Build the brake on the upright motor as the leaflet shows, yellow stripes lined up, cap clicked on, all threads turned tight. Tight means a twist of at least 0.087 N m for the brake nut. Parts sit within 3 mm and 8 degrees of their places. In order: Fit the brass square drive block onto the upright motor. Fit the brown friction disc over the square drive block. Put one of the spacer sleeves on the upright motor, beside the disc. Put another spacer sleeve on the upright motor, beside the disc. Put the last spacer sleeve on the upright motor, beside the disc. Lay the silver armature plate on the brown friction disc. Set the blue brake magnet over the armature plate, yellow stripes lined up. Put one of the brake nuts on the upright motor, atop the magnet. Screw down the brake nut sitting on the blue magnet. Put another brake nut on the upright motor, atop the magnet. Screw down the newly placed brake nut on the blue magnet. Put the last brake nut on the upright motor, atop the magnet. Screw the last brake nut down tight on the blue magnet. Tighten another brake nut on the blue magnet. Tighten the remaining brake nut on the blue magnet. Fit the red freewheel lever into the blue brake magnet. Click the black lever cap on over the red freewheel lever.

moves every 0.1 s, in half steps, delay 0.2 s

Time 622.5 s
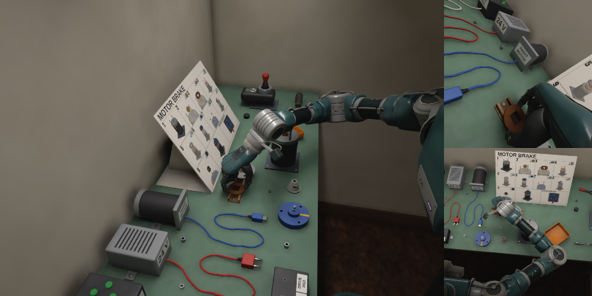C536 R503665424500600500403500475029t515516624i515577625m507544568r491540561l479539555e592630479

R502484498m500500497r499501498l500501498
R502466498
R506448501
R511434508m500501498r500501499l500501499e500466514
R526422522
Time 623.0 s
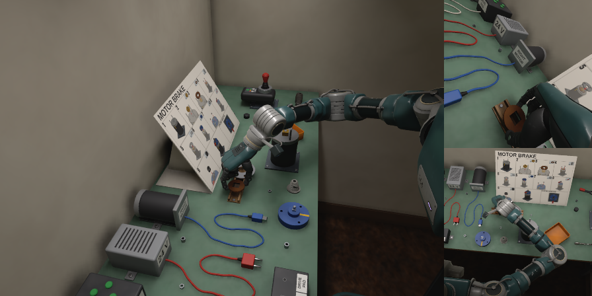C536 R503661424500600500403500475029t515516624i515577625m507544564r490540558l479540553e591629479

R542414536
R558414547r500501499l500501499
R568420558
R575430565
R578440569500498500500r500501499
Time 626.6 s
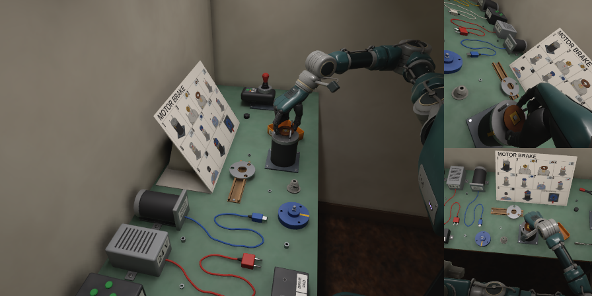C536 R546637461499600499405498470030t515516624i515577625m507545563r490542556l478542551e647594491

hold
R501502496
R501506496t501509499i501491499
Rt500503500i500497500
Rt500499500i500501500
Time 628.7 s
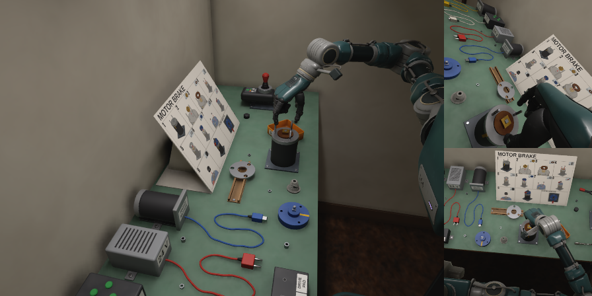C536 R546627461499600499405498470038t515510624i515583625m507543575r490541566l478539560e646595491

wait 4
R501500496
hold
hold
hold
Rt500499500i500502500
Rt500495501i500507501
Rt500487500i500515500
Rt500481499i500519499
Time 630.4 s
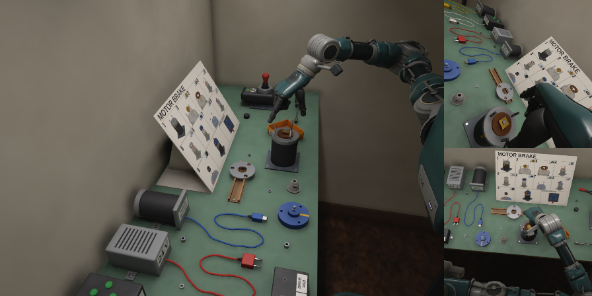C536 R546625461499600498405498470070t515488623i516604624m507543575r490541566l478539560e645595491

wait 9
R499488484500498500500t499508501i500496501
R497478466t499513501i500491501
R493480440500496500500t500515500i500488501
R492490422502494500500t500512495i500493499
R489504403502494500500t500511488e432532507
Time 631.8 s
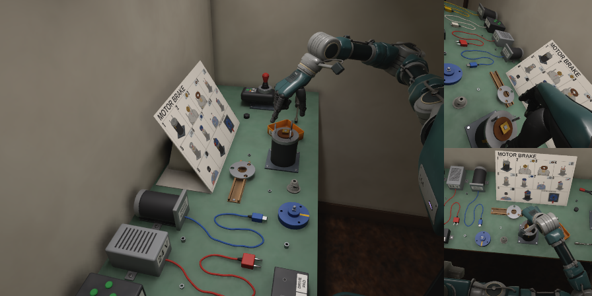C536 R545622457499600498405498469056t515498624i515595627m507543575r490541566l478539560e643597492

R486512389500494500500t501511484i500495491e415536501
R487518381500492500500t501509487i500490484e402540495
R487526379500492500500t501511492i501489483e392538485
R487530381500492500500t501511497i501491489
R487534381500492500500t501506499i502490496
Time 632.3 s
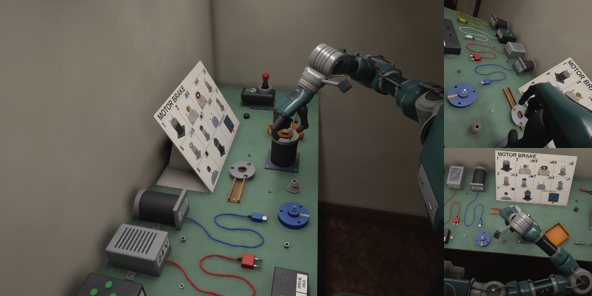C536 R541625430500600499407499463031t516516608i515581615m507543575r490541566l478539560e622606493

R489538382502492500500t500503500i501490500
R488542385502494500500t501505500i501495500
R488548388500494500500t500505500i500495500
R489554392500494500500t499497499i500498499m500500499
R490558402500494500500t499497500i500498500
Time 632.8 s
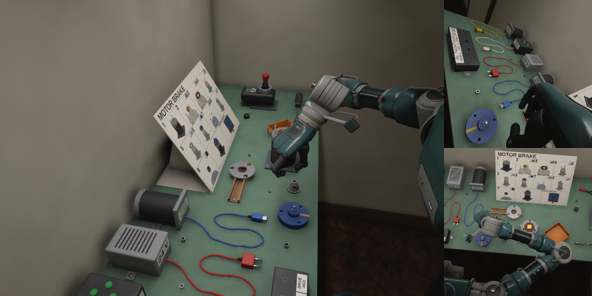C536 R537634403500600500409500458016t517524607i517569608m507543575r490541566l478539560e590617483

R492560412t500501500i500499500
R495562428t501503500
R495560444t501501500
R498556462498500502500t500501499i500497499r500500499l501500499
R498552474t500501500i500499500r500499500l501500500
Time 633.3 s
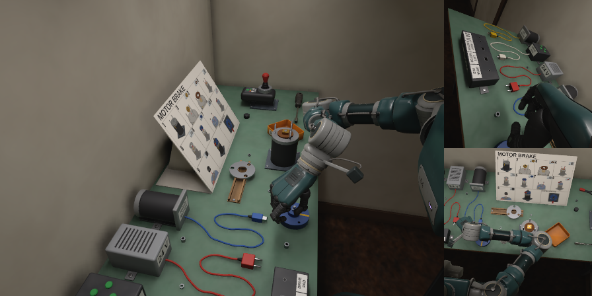C536 R534651377501600500411501454013t517527606i517566608m507543574r490541566l478539560e573629466

R500544486t500502499i500498499e510518496
R501534494t500501500i500501500r500500501
R500518498
hold
R502500498
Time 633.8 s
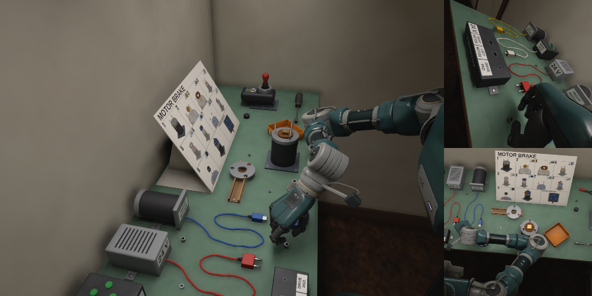C536 R533663373500600500411500454010t517528606i518565607m507543574r490540566l479539560e574636462

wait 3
R500508498
R498518498502500500500
R498524500
R500524498
R500520498
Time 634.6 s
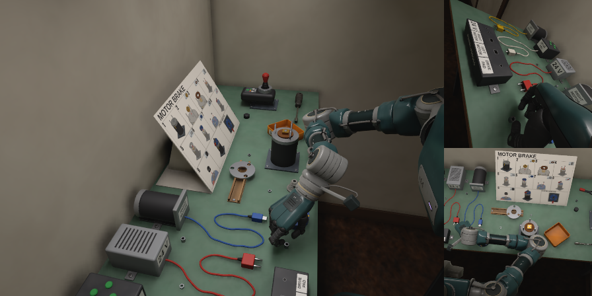C536 R533665373500600500411500454011t517528606i518565607m507543574r490540566l479539560e574637462

R502518498
R502514498
R502510498t500502500i500498500
Rt500505500i500496500
hold
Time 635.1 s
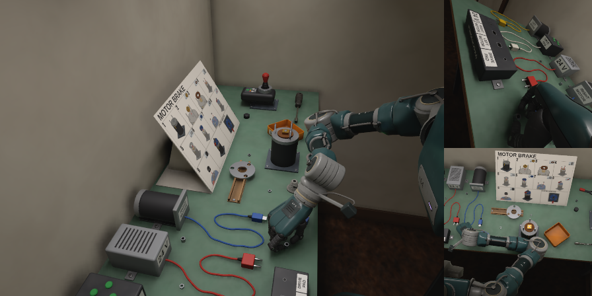C536 R533671373500600501411501454011t517528606i518565607m507543574r490540566l479539560e577640462

Ri500496500
Ri500496500
Rt500501500i500496500
Rt500502500i500495500
Rt500503500i500495500
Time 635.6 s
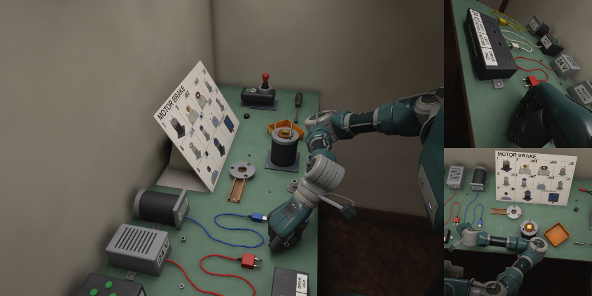C536 R532671373500600501411501454004t517533606i518561607m507543574r490540566l479539560e577640462

Rt500499500i500499500
Rt501502498i501498498m500500498r500500498l500500498
Rm500500497r500500497
Rt501504498i501497498m500500497l500500497
Rt500503499i500497499m500500497r500500497
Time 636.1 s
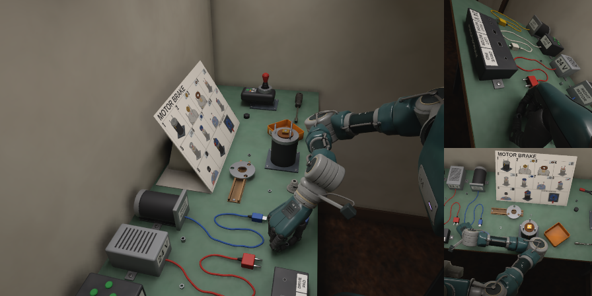C536 R532671373500600501411501454002t517533606i518557608m507543574r490540566l479539559e577640462

Rm500500497r500500497l500500498
Rm500500497l500500498
R502498498m500500497r499501498l500501498
R502484498
R500466500
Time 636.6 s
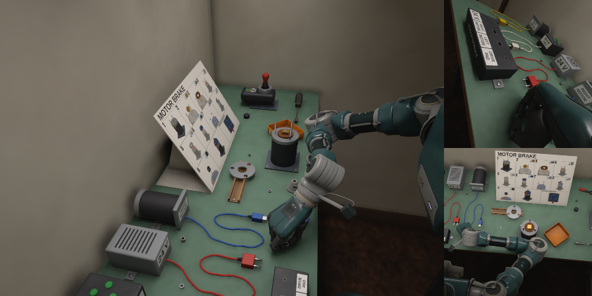C536 R532671373500600501411501454001t517534606i518557608m507543569r491540561l479539556e577640462

R501446508m500501499r500501498l500501499
R501434522
R503426546
R503422568
R504426590500494500500
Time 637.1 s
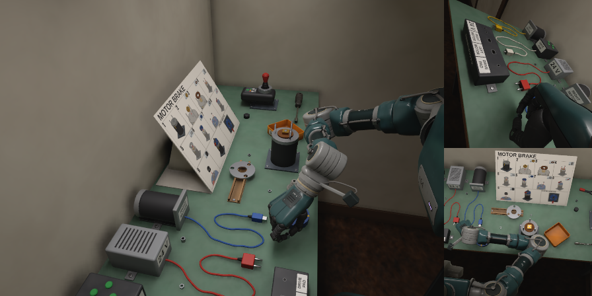C536 R533663375500600501411500454001t517534606i518557608m507544566r490541559l478541554e575635464

R504434603502488500500
R504442611502482500500
R502446613500480502500
R502454615500478502500
R504460617500478500500
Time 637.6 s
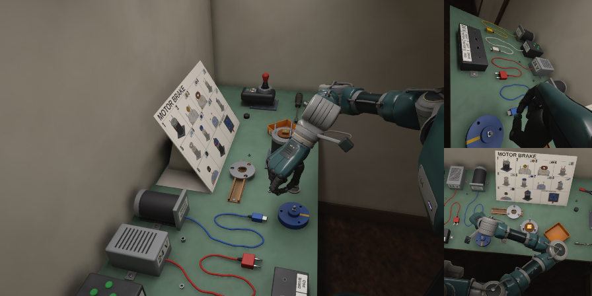C536 R534643400500600501415500448001t517534606i518557608m507544566r490542559l478541554e590621481

R505464619500478500500
R503468619500478502500
R504474615502478502500
R503480609502480502500
R504486599500482500500
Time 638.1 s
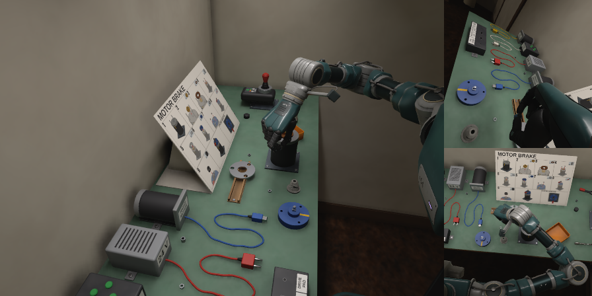C536 R535632431498600500427498432001t517534606i518557608m507544566r490542559l478541554e616610492

R504492587500484500500
R503498572502486502500
R501506559502488502500
R503514542502492500500
R502520524502494500500e508496501
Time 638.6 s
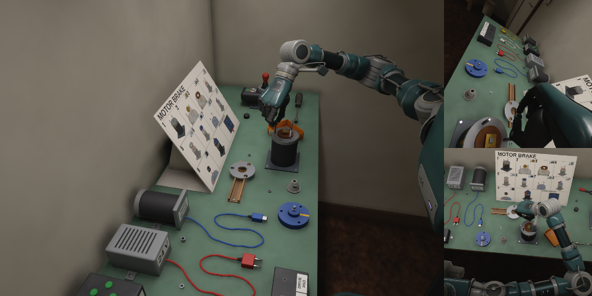C536 R536628455497600499437497422001t517534606i518557608m507544566r490542559l478541554e625607493

R502514510
hold
hold
hold
R505498495498500500500
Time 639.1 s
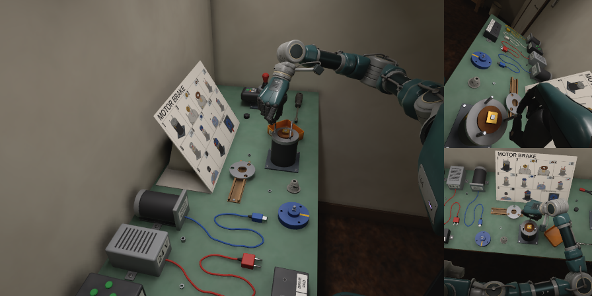C536 R536632463496600500442498418001t517534606i518557608m507544566r490542559l478541554e626606493

R507498493
R505500495498500502500
hold
R502502498
R502504498
R502504498
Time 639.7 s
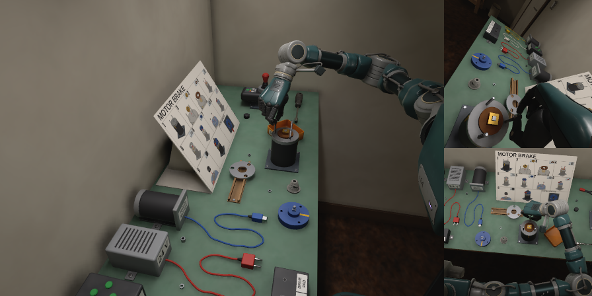C536 R537632463495600499442496418001t517534606i518557608m507544566r490542559l478541554e627606493

R502504498
R502506498
R502506498
hold
hold
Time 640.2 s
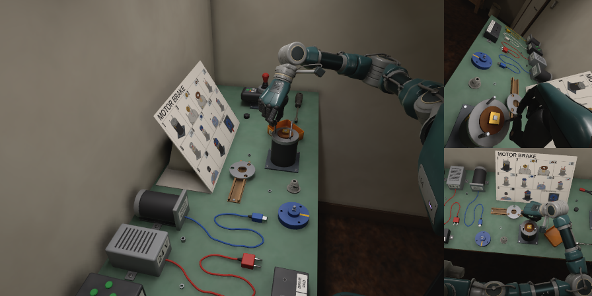C536 R537633463496600499442496418001t517534606i518557608m507544566r490542559l478541554e628606493

hold
R501508496
R501518496
R502524498t500502500
R502526498
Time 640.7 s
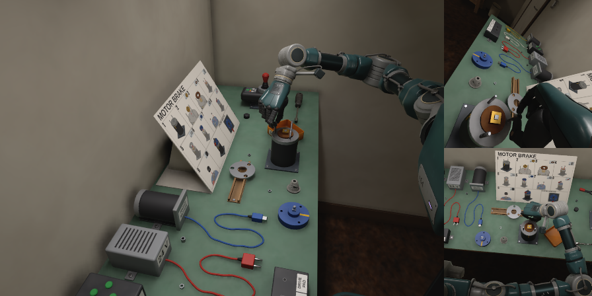C536 R537635463496600499442496418001t517534606i518557608m507544566r490542559l478541554e628606493

R502526498
R502522498
R502514498
R501508496
Rt500501500i500499500
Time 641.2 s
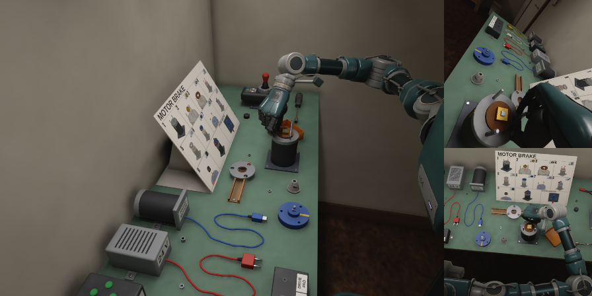C536 R537642463496600499442496418001t517534606i518557608m507544566r490542559l478541554e629607493

Rt500499500i500501500
Rt500498500i500502500
Rt500497501i500502500
Rt500497500i500503500
Rt500496501i499503500
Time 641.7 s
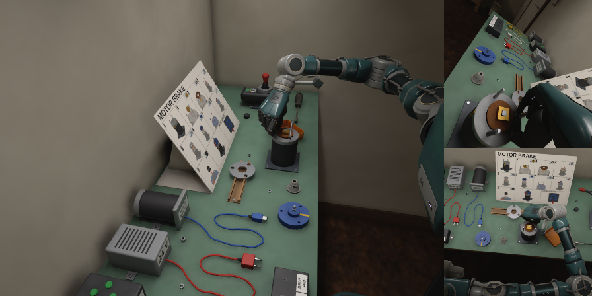C536 R537642463496600499442496418003t517533606i518558608m507544566r490542559l478541554e629607493

R502500498t500496501
hold
Rt500497500
R502496498
R502480498
R500458500500502500500t500498500i500504500m500500502r500500502l500500501
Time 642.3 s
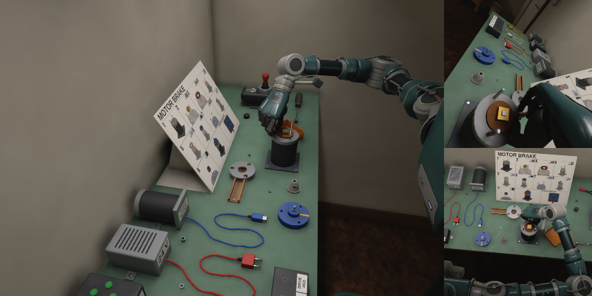C536 R537642463496600499442496418009t517529606i518562608m507544566r490542559l478541554e629607493

R497440509500512500500t500501500m500499506r500500503l501498503
R490438524500524500500m500500506r500500504l500499504
R475458559502550500500m500500505l500500502
R462486589502572498500m500500503r500500502l500500502
R456506606500586498500r500500502
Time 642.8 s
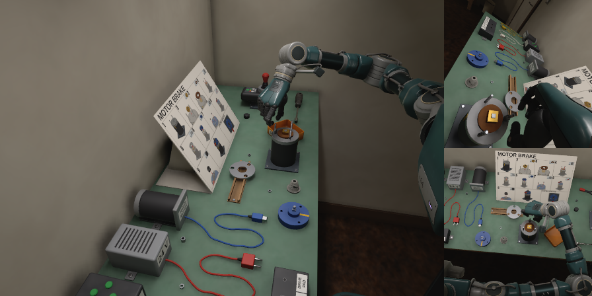C536 R536632465496600499436496424012t517528606i518565608m507543571r490541562l479540556e628606493

R455514610500590498500
R455520610500592498500r500500502l500500501
R453524611502592500500r500499501
R453530611502590500500r500499501e461512498
R453536609502590500500r500499501l501499501e449512496
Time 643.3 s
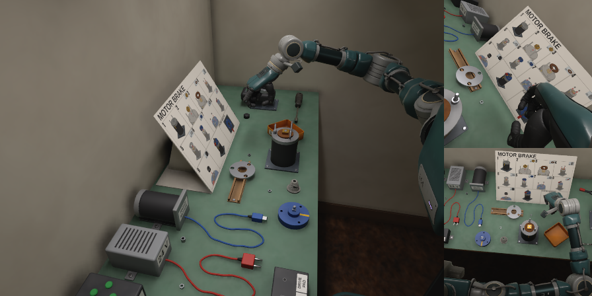C536 R525632492499600500401499487011t517528606i518566608m507543574r490541565l478540558e628605493

R454538607500590500500e430522491
R456544604500586500500e421524486
R461548597502570500500e416526481
R464550589502552500500e422518478
R471554573502530500500e434516478
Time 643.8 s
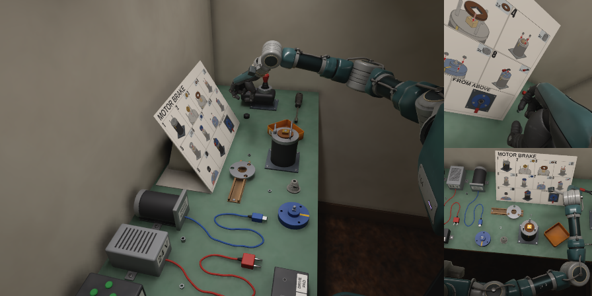C536 R514642521500600499422501563011t517528606i518566608m507543574r490540566l479539560e613610491

R477554558
R484552541
R490550526
R496544513
R499534504
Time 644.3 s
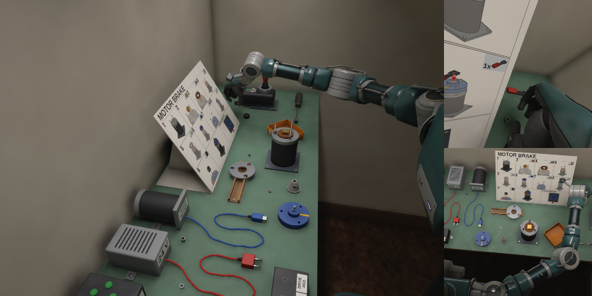C536 R506656540500600499440501580011t517528606i518566608m507543574r490540566l479539560e597614486

R500518498
hold
R504498497
R504498497
hold
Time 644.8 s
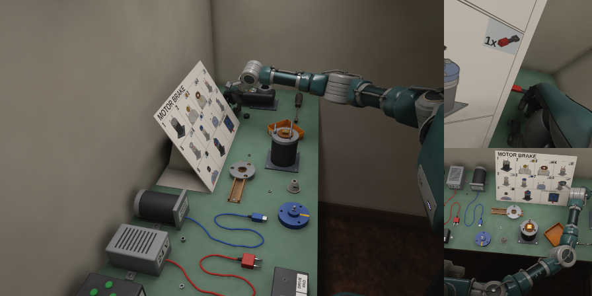C536 R505663542500600500440500580011t517528606i518566608m507543574r490540566l479539560e595616485

hold
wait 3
R505504495
R509514494
R510520496
R504520497
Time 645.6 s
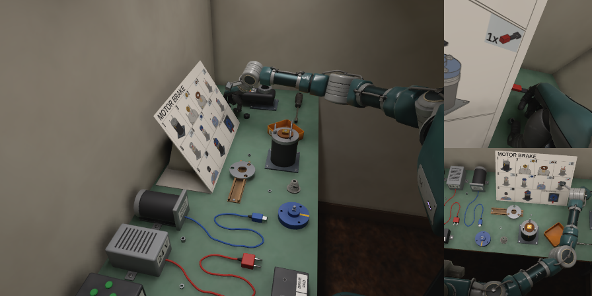C536 R506664542500600500440500580011t517528606i518566608m507543574r490540566l479539560e595617485

R501518496
R499516496
R502512498
R502508498t500503500i500497500
Rt500505500i500495500
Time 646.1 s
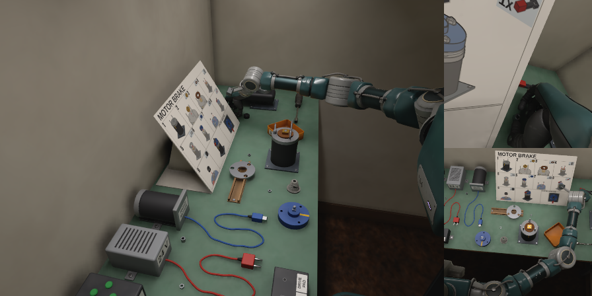C536 R506670542500600500440500580011t517528606i518566608m507543574r490540566l479539560e596619485

Ri500495500
R503498495i500495500
Ri501495500
Rt500501500i501495500
R502498498t500502500i501495500
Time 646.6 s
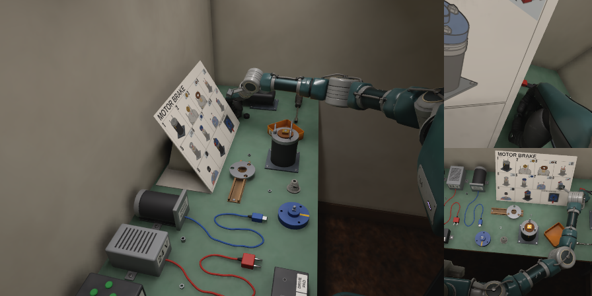C536 R506671542500600500440500580003t517533606i518560608m507543574r490540566l479539560e596619485

Rt500499499i500499499
Rt501501498i500499498m500500498r500500498l500501498
Rm500500497r500500497
Rt500503499i500497499m500500497l500500497
Rm500500497r500500497l500500498
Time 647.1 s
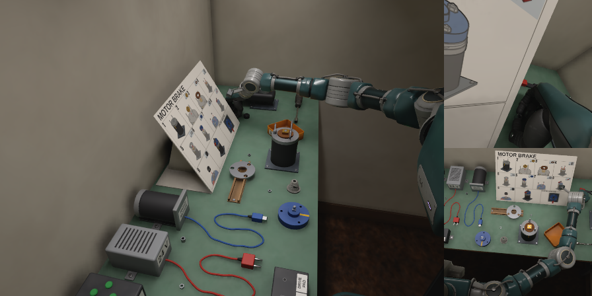C536 R506671542500600500440500580002t518533606i519557607m507543573r490540565l479539559e596619485

Rt500502500l500500498
R502494498m500500498r500501498
R502482498
R503464495
R509444491
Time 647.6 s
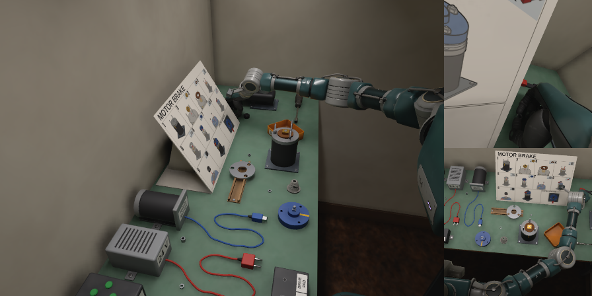C536 R506670542500600500440500580001t518534606i518557608m507544569r490541561l478540556e596619485

R513430480
R526422459
R539422439
R551426423e569470523
R557430412
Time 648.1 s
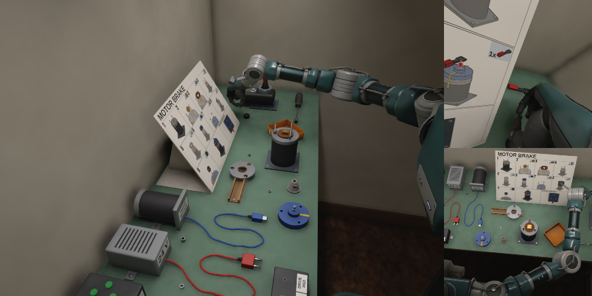C536 R510654536500600500440500580001t518534606i518557608m507544569r490541561l478540556e602615488

R562438403
R563446399500500500500r500500499l500501499
R565452397t500502499i501496498m500500499
R565458397
R566464394500500498500m500501498r500501499l501500499
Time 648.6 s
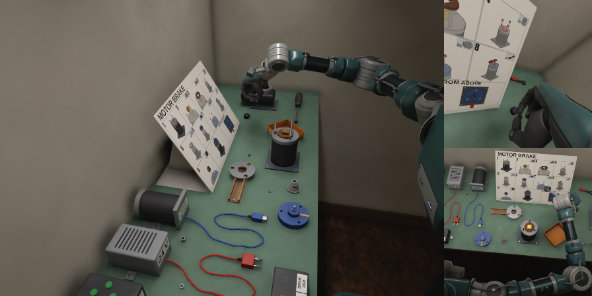C536 R524638513499600502440498580001t518534606i518557608m507544568r490541561l478540555e620608493

R566468394
R565474399
R560478405500500500500
R553484415
R549490423
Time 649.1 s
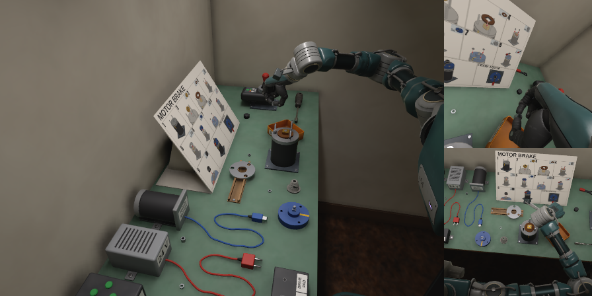C536 R541629487499600503440497580001t518534606i519557608m507545566r490542560l479541554e631602493

R540498435
R534506444500498498500
R524514460
R516520473i500497498
R508514487m500499501
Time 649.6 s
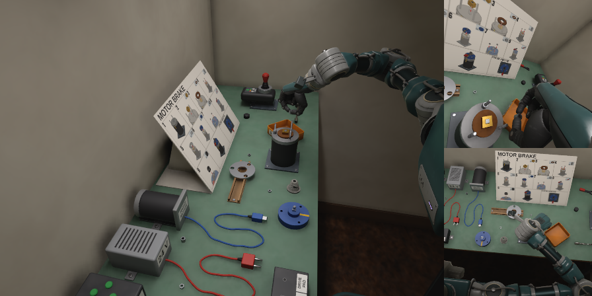C536 R551629470499600504439497579001t518534606i519557608m507545566r490542560l479541554e634601493

Rl500500501
Rr499500501
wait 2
R497500496502502500500
R493502497
R493502497502500500500
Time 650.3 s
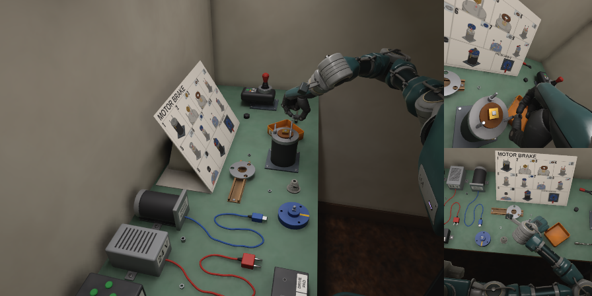C536 R553631468500600503439497579001t518534606i518557608m507544567r490542560l479541555e634601493

R499502496
R501502496
R502504498
R502504498
R502504498
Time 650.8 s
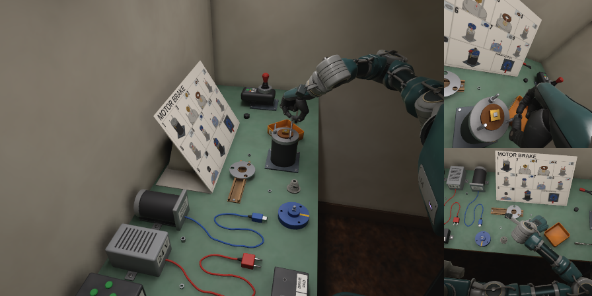C536 R552632467500600504440497580001t518534606i518557608m507544567r490542561l479541555e632603493

R501506496
R501506496
hold
hold
hold
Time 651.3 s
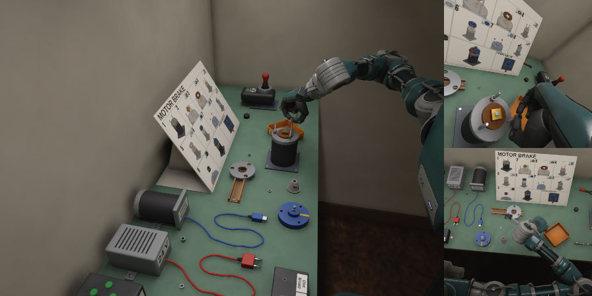C536 R552634467500600505440496580001t518534606i518557608m507544567r490542561l479541555e632603493

R502508498
R502518498
R502524498
R502524498
R501524496
R501522496
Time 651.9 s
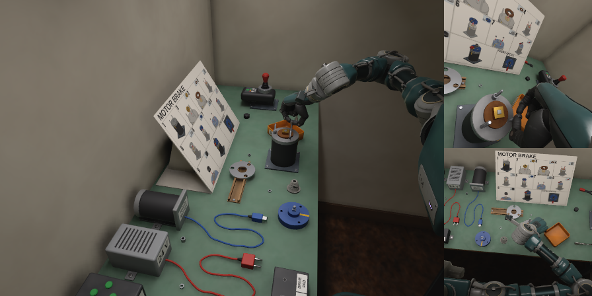C536 R552637468500600505440496580001t518534606i518557608m507544567r490542561l479541555e633603493

R500516498
R500508498t499501500
Rt500501500i500499500
Rt500499500i500501500
Ri500502500
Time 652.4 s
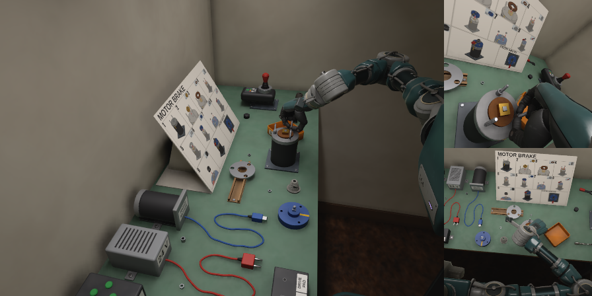C536 R552642468500600505440496580001t518534606i518557608m507544567r490542561l479541555e634603493

Rt500498500i500502500
Rt500497500i499503500
Rt500495501i499504500
Rt500498500
hold
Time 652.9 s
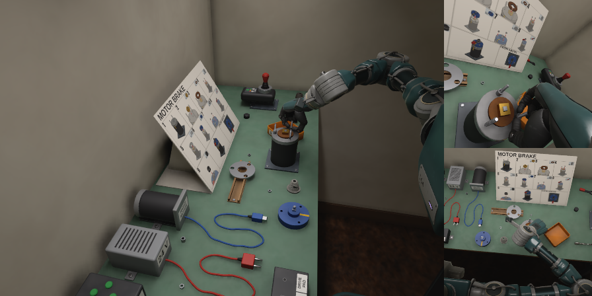C536 R552642468500600505440496580004t518532606i518559608m507544567r490542561l479541555e634603493

hold
R502496498
R502480498
R499460496t500498500i500503500m500500502r500500501l500500501
R494440491500502500500m500500504r500500502l500499502
R485436482500506500500t500499500m500500505l501498503e454504503
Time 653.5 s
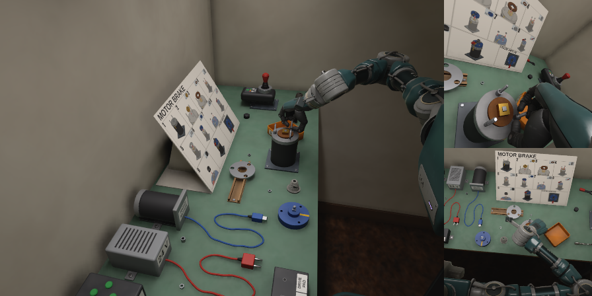C536 R552641468500600504440496580008t518530606i518562608m507544567r490542561l479541555e634603493

R470454466498510502500m499500504r500500502l501499503
R456480450498514502500m499500503r500500502e400522494
R448496441496516503500i500500499r500500502l500500502e397492486
R439500433497518505500m500500501e398456484
R433504424497520505500r500499501e391434475
